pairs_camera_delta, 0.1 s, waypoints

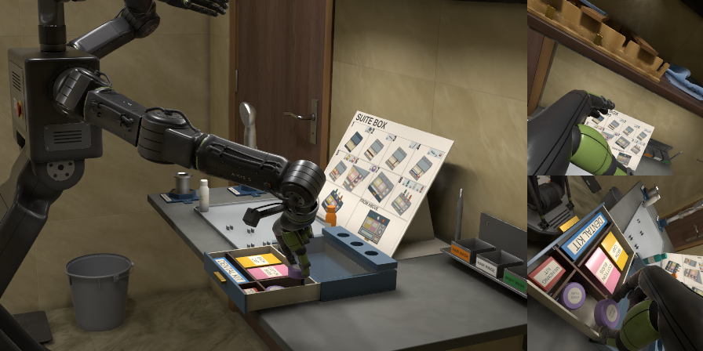R 67 174 1425, 28 90 33, -40 -21 90, 23, tips 15 20 124, 15 72 125, 7 45 62, -10 42 56, -22 42 51. L -139 -421 1790, 64 55 -53, -71 19 -67, 96, tips 15 12 123, 21 -106 124, 4 -106 125, -13 -107 122, -28 -104 102. Camera 598, 2 -97 -25

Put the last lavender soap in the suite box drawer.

R: position x=-2 y=+13 z=+5 rotation rx=+0.2 ry=+0.1 rz=+1.0 grip=-15 thumb thumb_x=+1 thumb_y=+5 thumb_z=+0 index index_x=+1 index_y=-6 index_z=-1 middle middle_x=+0 middle_y=+0 middle_z=+1 ring ring_x=+0 ring_y=+1 ring_z=-1 little little_x=+0 little_y=-1 little_z=+1 | L: position x=+0 y=+0 z=+0 rotation rx=+0.0 ry=+0.0 rz=-0.1
